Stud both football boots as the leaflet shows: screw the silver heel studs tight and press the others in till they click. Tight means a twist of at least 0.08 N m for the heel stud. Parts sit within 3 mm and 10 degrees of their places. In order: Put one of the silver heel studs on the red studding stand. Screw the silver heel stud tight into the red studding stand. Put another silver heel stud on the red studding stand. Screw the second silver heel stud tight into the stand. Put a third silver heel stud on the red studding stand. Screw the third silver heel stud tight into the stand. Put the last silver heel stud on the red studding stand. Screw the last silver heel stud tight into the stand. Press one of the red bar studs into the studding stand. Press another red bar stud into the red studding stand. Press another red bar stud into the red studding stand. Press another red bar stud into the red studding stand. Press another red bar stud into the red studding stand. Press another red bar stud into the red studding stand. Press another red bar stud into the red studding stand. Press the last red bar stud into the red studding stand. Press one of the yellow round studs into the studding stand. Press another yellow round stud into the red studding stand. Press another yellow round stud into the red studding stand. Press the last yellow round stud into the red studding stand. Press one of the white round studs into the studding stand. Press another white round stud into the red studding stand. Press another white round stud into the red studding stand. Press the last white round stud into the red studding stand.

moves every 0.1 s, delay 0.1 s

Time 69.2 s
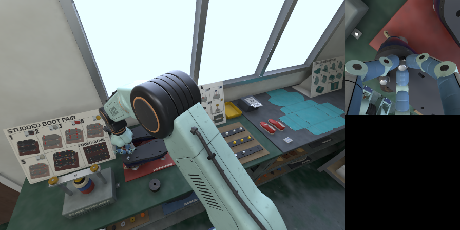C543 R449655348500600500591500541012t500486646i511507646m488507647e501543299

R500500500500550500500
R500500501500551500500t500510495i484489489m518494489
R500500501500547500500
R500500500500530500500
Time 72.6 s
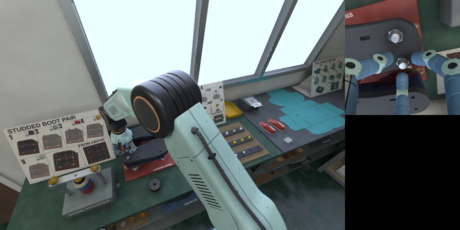C543 R449654348500600500402500519028t500478647i519511647m481511646e502543299

R500500500501445500500
R500500500501445500500
R500500500500445500500
R500500500500445500500
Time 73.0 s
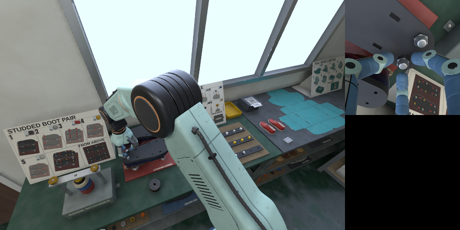C543 R449654348500600500420500440028t500478647i519511647m481511646e502543299

R500500500501446500500
R500500500501446500500
R500500500500445500500
R500500500500445500500
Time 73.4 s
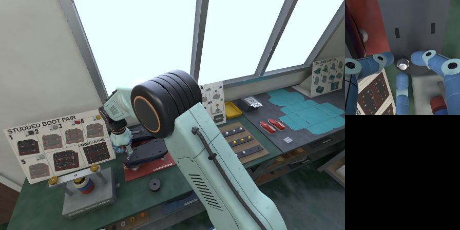C543 R449654348500600500490500400028t500478647i519511647m481511646e501543299

R500502500500445500500
R500503500500449500500
R500503500500468500500
R500501500500489500500
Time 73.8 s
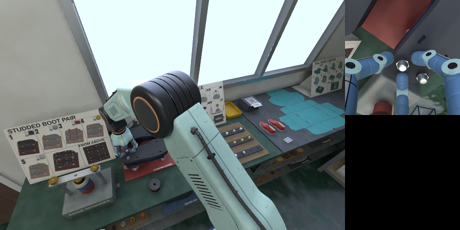C543 R449655348500600500556500417028t500478647i519511647m481511646e501543300

hold
hold
Rt500506500i496497500m504498500
hold
Rt500506500i495497500m504498500
